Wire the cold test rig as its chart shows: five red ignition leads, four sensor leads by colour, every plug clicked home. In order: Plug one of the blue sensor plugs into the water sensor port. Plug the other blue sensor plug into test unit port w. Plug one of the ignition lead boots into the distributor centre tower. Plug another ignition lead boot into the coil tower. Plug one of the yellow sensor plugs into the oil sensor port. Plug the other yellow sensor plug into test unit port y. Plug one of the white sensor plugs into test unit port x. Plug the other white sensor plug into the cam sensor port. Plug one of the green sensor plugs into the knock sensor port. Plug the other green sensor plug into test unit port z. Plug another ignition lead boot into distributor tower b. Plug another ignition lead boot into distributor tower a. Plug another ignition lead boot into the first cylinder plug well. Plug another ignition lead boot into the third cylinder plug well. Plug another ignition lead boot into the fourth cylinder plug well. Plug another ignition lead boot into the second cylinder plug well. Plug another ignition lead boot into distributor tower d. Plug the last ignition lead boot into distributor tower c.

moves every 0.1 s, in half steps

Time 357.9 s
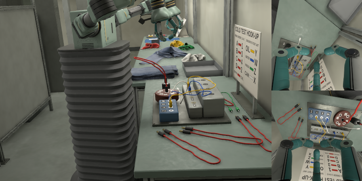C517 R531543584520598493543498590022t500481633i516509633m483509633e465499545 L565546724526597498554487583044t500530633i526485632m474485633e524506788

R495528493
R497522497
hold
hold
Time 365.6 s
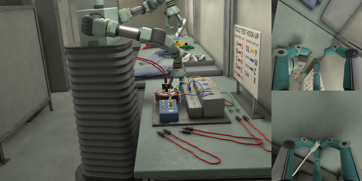C517 R558639689500600500600500508017t500483633i514509633m487508632e523546638 L569546749526597498553487584044t500530633i526485632m474485633e527506812

R491502498t500506493i491492490m508493491
R494488498t500506496i494495495m504496496
R496478502i496495498m501498501
R496474515t500506497
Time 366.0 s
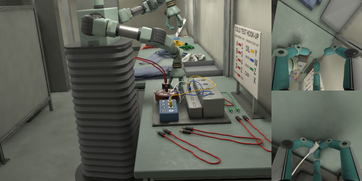C517 R557638689500600500600500508014t500483631i512509631m490507630e523546637 L569546749526597498552487584044t500530633i526485632m474485633e527506812

R494480529i497494498m501497500
R495496530
R496508523t500505498i497495498m501497499
R497512510t500502499i499499499m500499500
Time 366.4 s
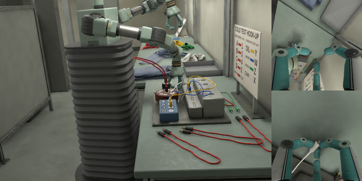C517 R557637694500600500600500508014t500482632i512508631m490507630e523545640 L569546749526597498552487584044t500530633i526485632m474485633e527506812

R497508503t500499500i500501500m499501500
Rt500498499i502501499m498501500
Rt500497500i503501500m497502500
Rt500496500i504502500m496502500
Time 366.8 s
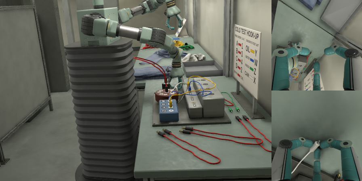C517 R557638694500600500600500508019t500479632i514510631m488509631e523546641 L569546749526597498552487584044t500530633i526485632m474485633e527506812

Rt500494500i507503501m492504501
Rt500496500m492503501
Rm494503501
Ri502501501m496501501
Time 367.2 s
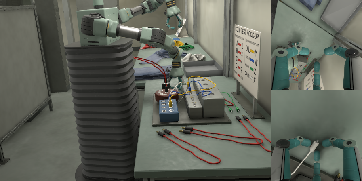C517 R557638694500600500600500508033t500475632i521513632m479512632e523546641 L569546749526597498552487584044t500530633i526485632m474485633e527506812

R497494497t500500501
R497478497
R497458497t500504500i497498500m503498500
R498442499502504501500t500503499i497498499m503499499
R498434499504512501500t500503500i498498500m502499501
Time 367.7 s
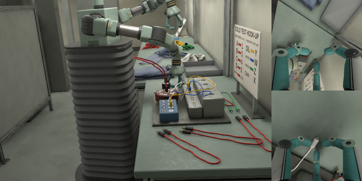C517 R557635694500600500600500508030t500477633i520512633m480511632e524543640 L569546749526597498552487584044t500530633i526485632m474485633e527506812

R498428496512528502500t500502499i497498498m503499499
R498422493519544503500t500506497i493495496m507496496
R499424489522558505500t500500499i498499499m502499499
R499434486525564508500t500503499i495497498m505497498
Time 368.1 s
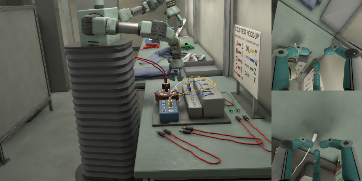C517 R557622694499600508599501488019t500481630i514508630m485509630e524535633 L569546749526597498553487584044t500530633i526485632m474485633e527506812

R500448487525566511500t500498502i504502503m497502503
R500460487527564515500
R500470487525564516500e488492453
R500480487526564519500t500499501
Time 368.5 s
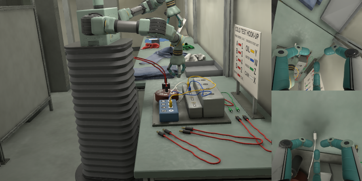C517 R557616692498598520590510458023t500480632i517510632m483510632e523531624 L569546749526597498553487584044t500530633i526485632m474485633e527506812

R499488486524564521500
R499496486525564524500
R499504486526562525500
R499512486525562526500
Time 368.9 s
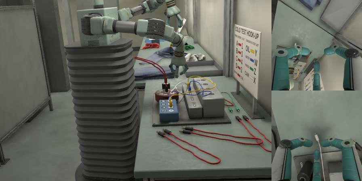C517 R558614691497593536564530429025t500479633i518510633m482510633e520533617 L569546749526597498552487584044t500530633i526485632m474485633e527506812

R499522486525560529500
R499532489524558531500
R499544489524556533500
R499556489524554533500
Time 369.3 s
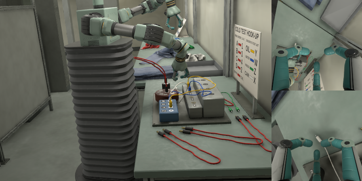C517 R558619689496587550532548418025t500479633i518510633m482510633e517540612 L569546749526597498552487584044t500530633i526485632m474485633e527506812

R498560490518544528500
R498556493513530519500
R497538497507516511500
hold
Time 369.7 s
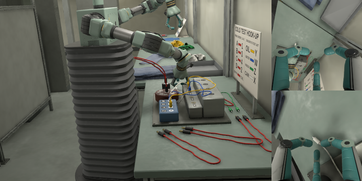C517 R558628688495581558508558419025t500479633i518510633m482510633e514549611 L569546749526597498552487584044t500530633i526485632m474485633e527506812

hold
hold
hold
R492506506500496500500
R490516515500492500500
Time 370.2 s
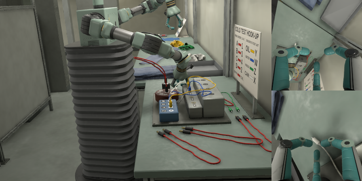C517 R558629689495581558506559419025t500479633i518510633m482510633e514550611 L569546749526597498552487584044t500530633i526485632m474485633e527506812

R485526524500488500500
R485528527501488498500
R488528521500490500500
R491526513
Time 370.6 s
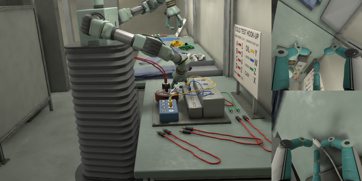C517 R556634693491581558512559420025t500479633i518510633m482510633e514555616 L569546749526597498552487584044t500530633i526485632m474485633e527506812

R496520505
R497514500t500505500i496498500m504498500
R496508499t500506500i491495500m504497500
R496504499i495498500m504497500
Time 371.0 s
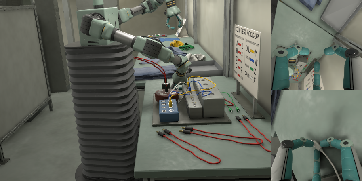C517 R556636693490581558512559420021t500482633i516509633m484510633e514557618 L569546749526597498552487584044t500530633i526485632m474485633e527506812

R496506499t500504500i495498500m504498500
R497506500t500499500i499500500m501500500
R497508500t500502498i495498497m505498497
R496510499
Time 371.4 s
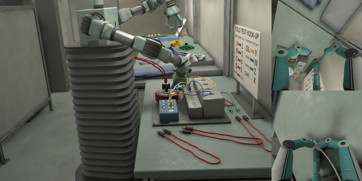C517 R556637693490581558513559420014t500484632i512506633m486506632e514557618 L569546749526597498553487584044t500530633i526485632m474485633e527506812

Rt500504498i495498497
R496506499i495498497m506499497
R496498499
R496488499i494498497m507499497
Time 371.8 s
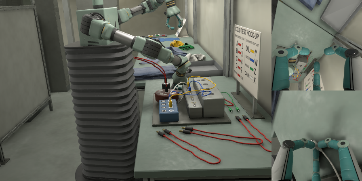C517 R556637693491581558512558420012t500486631i512505632m486506632e514557618 L569546749526597498552487584044t500530633i526485632m474485633e527506812

R496476499i493498496m507499496
R496464499t500502500i492497495m508498496
R496452499t500502500i491497494m509498495
R496450499i490497493m509497494
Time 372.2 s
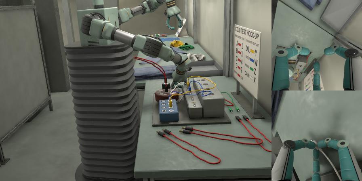C517 R556633693490581558513558420011t500488631i512505633m487506632e515554616 L569546749526597498553487584044t500530633i526485632m474485633e527506812

R496452499t500502499i489497492m510497493e508468491
R498460499t500502499i488496492m511496493e506470492
R498474499i487496491m511496492
Rt500503499m512496492
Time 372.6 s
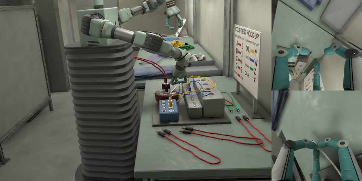C517 R556627693491581558512558420010t500488630i512504632m487506632e516549614 L569546749526597498552487584044t500530633i526485632m474485633e527506812

Ri486496490m513495491
R496494499
Rt500503499i485496489
hold
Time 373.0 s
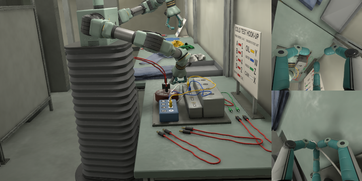C517 R556626693490581558512559420010t500489630i512504633m487506632e516548614 L569546749526597498552487584044t500530633i526485632m474485633e527506812

Rm513495490
Ri485497489
R498486499m514495490
R498466499
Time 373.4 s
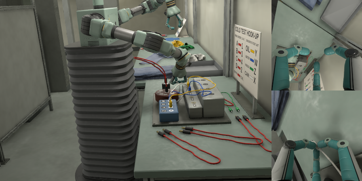C517 R556626693490581558512559420010t500489630i512505633m487506632e516548614 L569546749526597498553487584044t500530633i526485632m474485633e527506812

R498430496500500497500
R499392492497498497500t500502500i484497489
R504364483494496495500
R506350474491494495500i484497488
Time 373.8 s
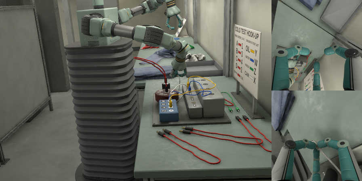C517 R557612692491582557514557419010t500489630i512505633m487507632e517538610 L569546749526597498553487584044t500530633i526485632m474485633e527506812

R507350464488492492500
R510352454488492492500
R514358444487490491500
R519364432485488490500
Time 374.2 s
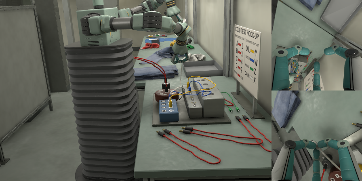C517 R559589686493586551520551416010t500489630i512505633m487507632e516520606 L569546749526597498553487584044t500530633i526485632m474485633e527506812

R522370422482488490500t500501500
R527378413482486490500i483498487
R530388402479486490500
R534400392478484489500m514496489
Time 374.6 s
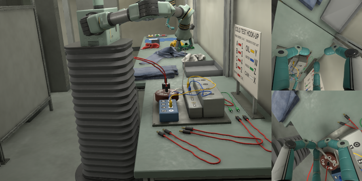C517 R563569672495591542529542414010t500489630i512505633m487507632e512506603 L569546749526597498552487584044t500530633i526485632m474485633e527506812

R535412385478484489500
R535424378476484488500t500501501
R538436372475484489500t500500501m515495489
R540448369475482489500
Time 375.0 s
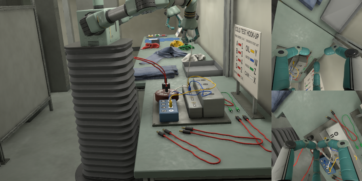C517 R570556653498595530539528412010t500489631i512505633m486507632e509498601 L569546749526597498552487584044t500530633i526485632m474485633e527506812

R542460367474482491500
R541472365472480490500t500500501i483498487m515496489
R541486365471480491500
R541500365471478491500
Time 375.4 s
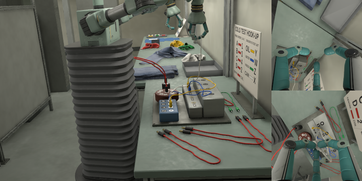C517 R577551631501599516549513414010t500489631i511505632m486507632e509497602 L569546749526597498552487584044t500530633i526485632m474485633e527506812

R539520370470478493500
R537540376468478491500
R529556398470480493500e521540512
R518560429477486493500t500500501e516536506
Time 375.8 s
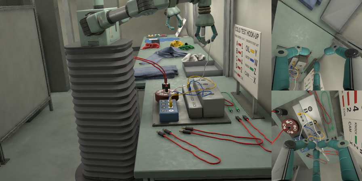C517 R584555613503600502558499419010t500489631i511505632m486507632e511502603 L569546749526597498552487584044t500530633i526485632m474485633e527506812

R506544458484488494500
R494514476489486488500
R477490475490480481500
R457480464488472471500
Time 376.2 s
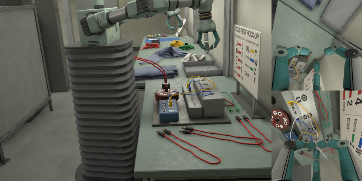C517 R585561605509599492565488425010t500488631i511505632m486507632e509503599 L569546749526597498553487584044t500530633i526485632m474485633e527506812

R441488450486464464500m516496488
R430506441483460462500
R424530435478458461500
R425556437477460462500
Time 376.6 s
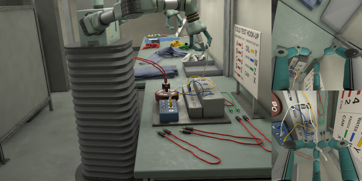C517 R578561597528595487574470439010t500488631i511505632m486507632e491504579 L569546749526597498553487584044t500530633i526485632m474485633e527506813

R430578441476462464500
R437600447477466468500
R444616455478470471500
R453632463479474475500
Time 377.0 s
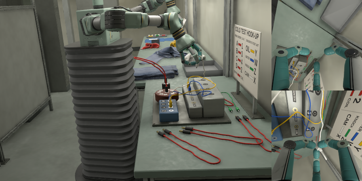C517 R567576586551584483576447463010t500488631i511505632m486507632e473517566 L569546748526597498552487584044t500530633i526485632m474485633e527506812

R462640470480480478500
R471648478484482481500
R479642488486488486500t500500501e487576500
R487620494492492491500
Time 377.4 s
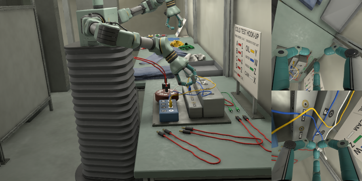C517 R562599582562577482573436476010t500488631i511505632m487507632e466531563 L569546748526597498552487584044t500530633i526485632m474485633e527506812

R493586499
R497548500
R497520500498498499500
R497502500t500508494i486494490m514493491
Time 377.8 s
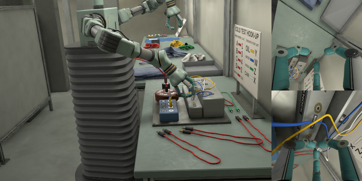C517 R562611581563575481572434478010t500488632i511505632m487507632e467536564 L569546748526597498553487584044t500530633i526485632m474485633e527506812

hold
Rt500507495
hold
hold
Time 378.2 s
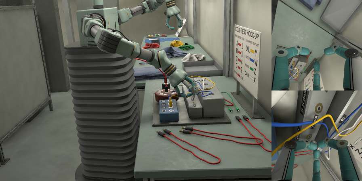C517 R561611582564575481572434479008t500492628i512504633m487507633e467537564 L569546748526597498552487584044t500530633i526485632m474485633e527506812

Ri485495490
R499498502
hold
hold
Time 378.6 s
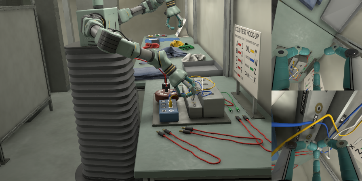C517 R561611581564575481572434479007t500492628i511503633m487507633e467537564 L569546748526597498552487584044t500530633i526485632m474485633e527506812

hold
R496500502506494500500
R496502502513488500500
R493504499517482501500
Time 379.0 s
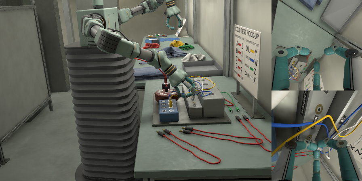C517 R561611582564575483572434479007t500492627i511503633m487507633e466536563 L569546748526597498552487584044t500530633i526485632m474485633e527506812

R493504499520480501500
R492504501520478501500
R494504500520480501500
R498504499514484502500
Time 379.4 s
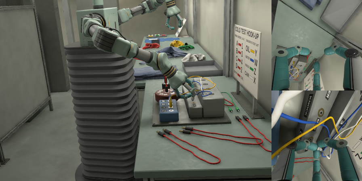C517 R560613582564577500575437481007t500492627i511503633m487507633e463534562 L569546748526597498552487584044t500530633i526485632m474485633e527506812

R501506498
R504508498503496500500
R505508497
R503506497
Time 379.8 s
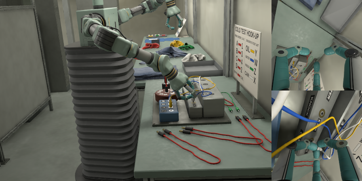C517 R561614582564577506576438481007t500492627i511503633m487507633e464534562 L569546748526597498552487584044t500530633i526485632m474485633e527506812

R498504499
hold
R496504502
hold
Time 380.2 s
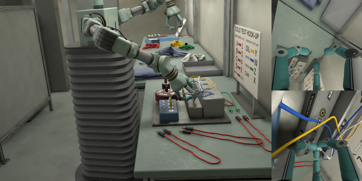C517 R561615581564577506576438481007t500493627i511503633m487507633e465534562 L569546748526597498552487584044t500530633i526485632m474485633e527506812

hold
hold
hold
Rt500503500m515492489
R497500500499500502500i485495489
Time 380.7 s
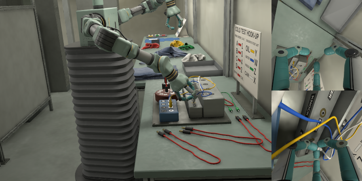C517 R562615581564577506576438481007t500493627i511503634m487507633e465534562 L569546749526597498552487584044t500530633i526485632m474485633e527506812

R496500502495502509500
R496500502490504518500
R496500502486504522500
R496500502485504527500
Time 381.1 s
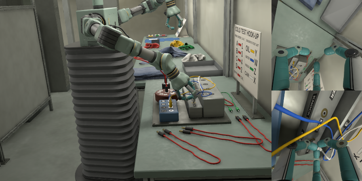C517 R561615581557582501581444483007t500493628i511503634m487507633e468533563 L569546749526597498552487584044t500530633i526485632m474485633e527506812

R494500500484506528500e556470521
R494500500484506528500
R494500500488504521500
hold
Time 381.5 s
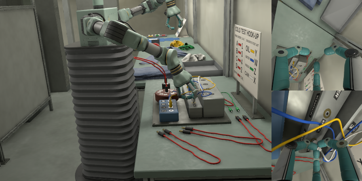C517 R561615582546589493587453485007t500493629i512504634m487507633e475528566 L569546749526597498552487584044t500530633i526485632m474485633e527506812

hold
Rm514493490
hold
hold
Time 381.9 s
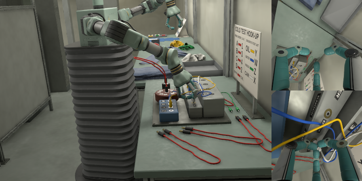C517 R561615582545589492588454485007t500493629i512504634m486506633e476528567 L569546749526597498552487584044t500530633i526485632m474485633e527506812

R497502497503502515500t500501499i492497495m508497495
R498502496504502532500t500500499i499500500m501500500
R504502495507500548500t500498500i501501500m499501500
R510502498510500553500t500497501i502501500m497502500
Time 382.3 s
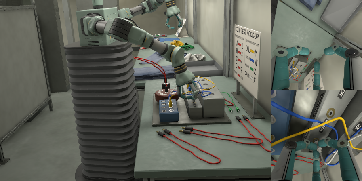C517 R560616581529595494594470484009t500492628i513504634m485507634e481526569 L569546749526597498552487584044t500530633i526485632m474485633e527506812

R516498500510500550500t500495501i503502499m496503500
R514496502509500542500t500500504i496501498m502501499
R507496504506500526500t500500502i491498495m507497496
R500496503t500508496i482492487m517491488
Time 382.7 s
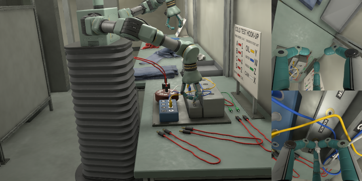C517 R562617581508600499598492483010t500488632i511505633m487507632e493527578 L569546749526597498553487584044t500530633i526485632m474485633e527506812

R496496502t500515488i476488479m523487480
R493498502t500518486i475488476m524487478
R493498502
R493500502
